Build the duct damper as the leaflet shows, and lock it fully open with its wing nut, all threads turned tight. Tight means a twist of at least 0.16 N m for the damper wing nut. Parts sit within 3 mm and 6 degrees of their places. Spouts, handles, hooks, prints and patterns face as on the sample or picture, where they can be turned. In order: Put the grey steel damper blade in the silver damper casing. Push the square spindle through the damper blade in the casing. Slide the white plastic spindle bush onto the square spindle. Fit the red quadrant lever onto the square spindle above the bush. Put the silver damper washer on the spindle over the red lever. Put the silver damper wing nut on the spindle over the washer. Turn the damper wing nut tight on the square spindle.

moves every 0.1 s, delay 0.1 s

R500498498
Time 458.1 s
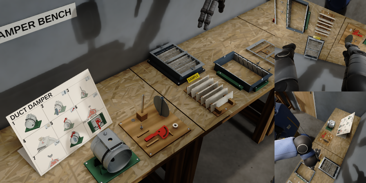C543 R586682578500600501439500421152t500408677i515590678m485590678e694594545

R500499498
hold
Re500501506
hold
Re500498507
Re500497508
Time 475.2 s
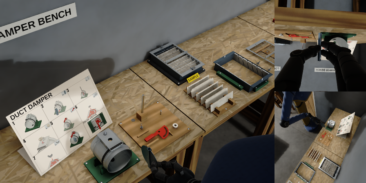C543 R519770430444541572421499439000t500491676i515510678m485510678e652699427

R461500466501500501500e482563465
R465500471e488556459
R475499480e495539465
R486499487e499522478
R494499494e501506492
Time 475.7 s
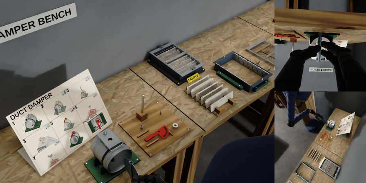C543 R501770416444541572421499439000t500491676i515510678m485510678e643732407

R498499497e503498500
hold
hold
R499498500501499502500e507491505
R498498502502497503500e511487506
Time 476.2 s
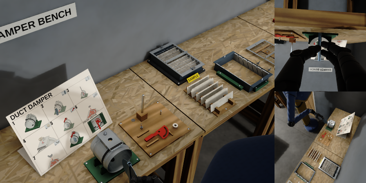C543 R500771416444540572421498439000t500491676i515510678m485510678e643735404

R498498504503496504500
R496498507504495504500e514480510
R488498515503496503500e512485504
R482499522e504491506
R478499526500499501500e495491514
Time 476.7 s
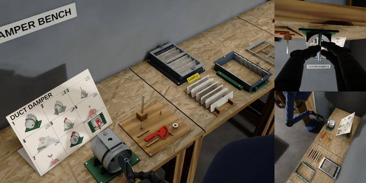C543 R496770421437534570425497434000t500491676i515510678m485510678e648730405

R477498528e490490520
R477497528e488489521
R479498525
R482498521
R487498515
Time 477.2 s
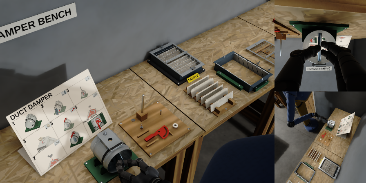C543 R485770436437533570425497434000t500491676i515510678m485510678e642728412

R490498511
R493498508
R496498504
hold
hold
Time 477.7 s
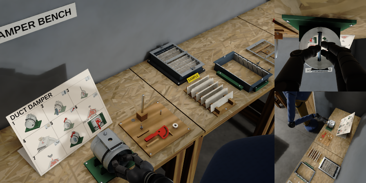C543 R481770442437533570425496434000t500491676i515510678m485510678e639727415

hold
hold
R500498498501500500500
hold
R500499499
R500499499501500500500
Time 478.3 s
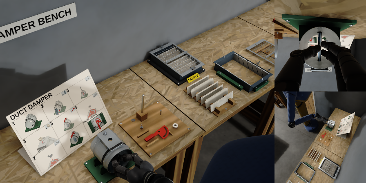C543 R481770442437533570425497434000t500491676i515510678m485510678e639727415

hold
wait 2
Rt500511495i500490496m500490496
Rt500508497i500492497m500492497
Rt500506498i500494498m500494498
Rt500505498i500495498m500495498
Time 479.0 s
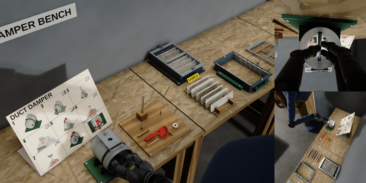C543 R481770442437533570425497434000t500491677i515510678m485511678e639728415

Rt500504498i500496498
Rt500504499i500497499m500496498
R500499498t500503499i500498499m500497499
Rt500501500i500499500m500499500
Rt500499500i500501500m500501500
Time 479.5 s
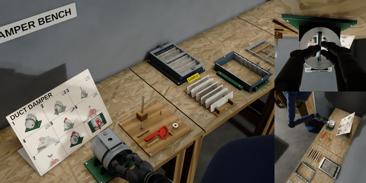C543 R481771442437533570425497434000t500490677i515511678m485511678e639728415

Rt500498500i500502500m500502500
Rt500497500i500503500m500503500
Rt500496500i500504500m500505500
Rt500492500i500506500m500506500
Ri500504500
Rm500502500
hold
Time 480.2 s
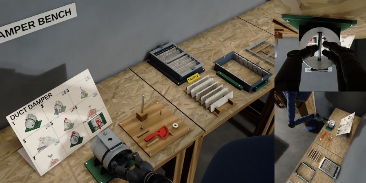C543 R481771442437533570425497434013t500482677i515517678m485518679e639728415

Rt500500499
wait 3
R505498493
R510497487
R516497480
R519495476499500499500
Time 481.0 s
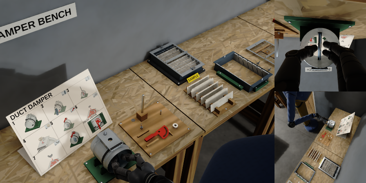C543 R483770440437533570425497434015t500481676i515518678m485518679e640728414

R520489486497499496500e520480504
R519483499495497493500e525462515
R518480507493497492500e526447525
R516480508493497492500e520435535
R513481509494497492500e513425542
